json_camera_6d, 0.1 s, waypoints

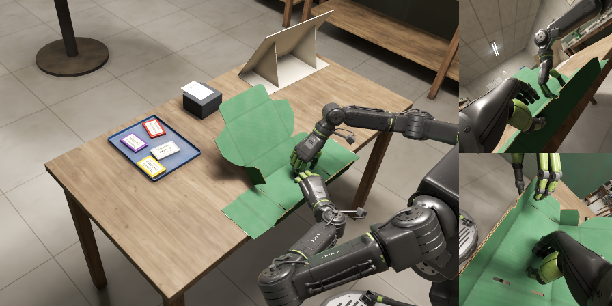R 275 59 1556, 2 68 73, -80 45 -39, 32, tips 15 24 125, 20 73 126, 4 70 125, -12 70 121, -28 72 109. L 254 114 1409, -16 12 98, 12 99 -10, 39, tips 15 -17 125, 21 -71 126, 4 -72 126, -12 -73 122, -28 -74 109. Base. Camera 1921, 5 -72 -69
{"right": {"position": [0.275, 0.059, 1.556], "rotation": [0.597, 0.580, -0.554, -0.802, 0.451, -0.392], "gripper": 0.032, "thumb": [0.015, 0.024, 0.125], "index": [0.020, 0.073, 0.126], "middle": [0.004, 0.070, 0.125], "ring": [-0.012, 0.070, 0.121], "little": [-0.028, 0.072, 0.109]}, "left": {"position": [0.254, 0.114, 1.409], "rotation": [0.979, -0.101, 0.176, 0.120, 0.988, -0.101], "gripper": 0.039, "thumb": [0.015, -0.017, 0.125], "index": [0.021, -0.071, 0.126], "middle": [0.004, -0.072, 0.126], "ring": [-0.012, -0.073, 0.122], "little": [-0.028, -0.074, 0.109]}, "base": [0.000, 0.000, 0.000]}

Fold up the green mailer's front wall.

{"right": {"position": [0.278, 0.065, 1.558], "rotation": [0.601, 0.574, -0.556, -0.798, 0.463, -0.385], "gripper": 0.034, "thumb": [0.015, 0.024, 0.124], "index": [0.021, 0.078, 0.126], "middle": [0.004, 0.069, 0.125], "ring": [-0.012, 0.070, 0.121], "little": [-0.028, 0.072, 0.109]}, "left": {"position": [0.243, 0.107, 1.418], "rotation": [0.978, -0.102, 0.180, 0.118, 0.990, -0.080], "gripper": 0.027, "thumb": [0.016, -0.030, 0.123], "index": [0.021, -0.072, 0.126], "middle": [0.004, -0.071, 0.125], "ring": [-0.012, -0.073, 0.122], "little": [-0.028, -0.074, 0.109]}, "base": [-0.001, 0.001, 0.000]}
